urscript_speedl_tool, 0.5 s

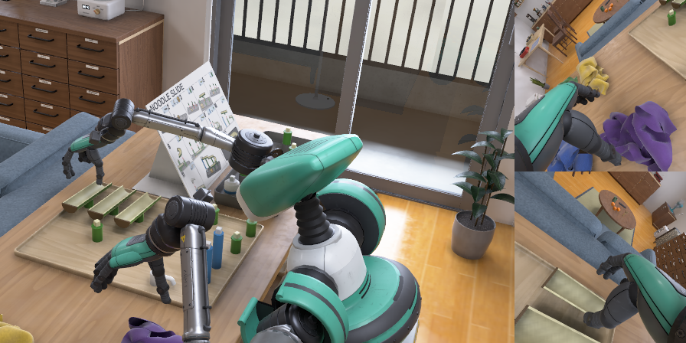R -376 879 1544, 0 100 0, -95 0 32, 69, tips 15 5 124, 24 88 125, 6 89 126, -10 40 66, -21 39 59. L -151 769 962, 0 100 0, 94 0 -33, 96, tips 15 12 123, 21 -106 124, 4 -106 125, -13 -107 122, -28 -104 102. Base. Camera 975, 4 47 88, 100 -9 0

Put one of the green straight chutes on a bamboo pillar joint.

speedl(in_tool([0.001, -0.008, 0.067, 0.00, 0.00, 0.03]), a=5) # right
rq_move(118) # right
set_thumb([0.000, 0.018, 0.000]) # right
set_index([-0.001, -0.020, 0.000]) # right
set_middle([0.000, -0.019, -0.001]) # right
set_ring([0.000, 0.000, 0.000]) # right
set_little([0.000, 0.000, 0.000]) # right
speedl(in_tool([0.000, 0.000, 0.000, 0.00, 0.00, 0.00]), a=5) # left
rq_move(0) # left
set_thumb([0.000, 0.000, 0.000]) # left
set_index([0.000, 0.000, 0.000]) # left
set_middle([0.000, 0.000, 0.000]) # left
set_ring([0.000, 0.000, 0.000]) # left
set_little([0.000, 0.000, 0.000]) # left
set_base([0.000, 0.000, 0.000])
